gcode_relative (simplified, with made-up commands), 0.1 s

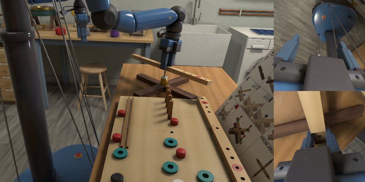R 464 -187 109, -16 -5 -99, -93 -32 16, 32. L 167 205 175, 0 0 -100, 0 -100 0, 94. Base. Camera -48 -1035 438, 36 83 -42, 92 -39 3

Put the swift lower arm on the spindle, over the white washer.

T1 G91 G1 X1.0 Y0.0 Z-3.6 A0.0 B0.0 C0.0 S0.0
